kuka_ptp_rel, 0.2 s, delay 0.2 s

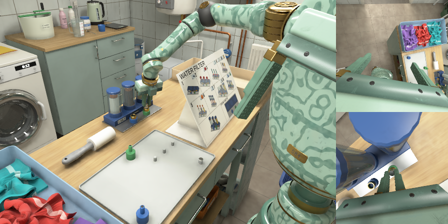R joints 86 83 -119 89 -126 64 -98, 343 -609 66, 3 -26 -96, -99 -13 0, 14. L joints 123 46 -93 113 127 -103 109, 466 176 443, 41 -7 -91, 13 -98 13, 110. Torso joints 421. Base. Camera 670 315 598, -37 -78 -51, -91 41 3

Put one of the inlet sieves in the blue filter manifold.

R: PTP_REL {A1 -0.82, A2 -0.65, A3 -0.15, A4 -0.75, A5 0.46, A6 -1.14, A7 0.61}
R: GRIP(9.4)
